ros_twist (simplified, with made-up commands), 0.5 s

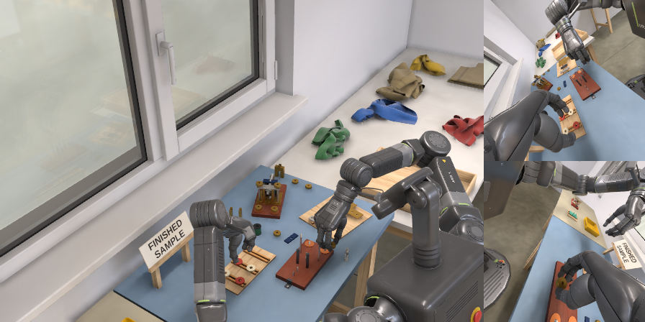R 360 -13 115, 0 0 -100, 2 100 0, 16, tips 16 31 124, 24 62 125, 6 62 125, -10 42 56, -22 41 51. L 451 255 191, 0 0 -100, -25 97 0, 39, tips 15 -20 125, 24 -74 125, 7 -74 126, -10 -40 66, -22 -39 59. Base. Camera -361 931 1167, 64 -54 -54, -67 -75 -4

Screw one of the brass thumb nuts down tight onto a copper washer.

right_twist: {linear: {x: 0.102, y: -0.085, z: -0.049}, angular: {x: -0.01, y: 0.00, z: -0.13}}
right_gripper: {position: 0.001}
right_thumb: {thumb_x: 0.000, thumb_y: 0.000, thumb_z: 0.000}
right_index: {index_x: 0.000, index_y: 0.000, index_z: 0.000}
right_middle: {middle_x: 0.000, middle_y: 0.000, middle_z: 0.000}
right_ring: {ring_x: 0.000, ring_y: 0.000, ring_z: 0.000}
right_little: {little_x: 0.000, little_y: 0.000, little_z: 0.000}
left_twist: {linear: {x: 0.000, y: -0.001, z: 0.000}, angular: {x: 0.00, y: 0.00, z: 0.00}}
left_gripper: {position: 0.039}
left_thumb: {thumb_x: 0.000, thumb_y: 0.000, thumb_z: 0.000}
left_index: {index_x: 0.000, index_y: 0.000, index_z: 0.000}
left_middle: {middle_x: 0.000, middle_y: 0.000, middle_z: 0.000}
left_ring: {ring_x: 0.000, ring_y: 0.000, ring_z: 0.000}
left_little: {little_x: 0.000, little_y: 0.000, little_z: 0.000}
cmd_vel: {linear: {x: 0.000, y: 0.000}, angular: {z: 0.000}}
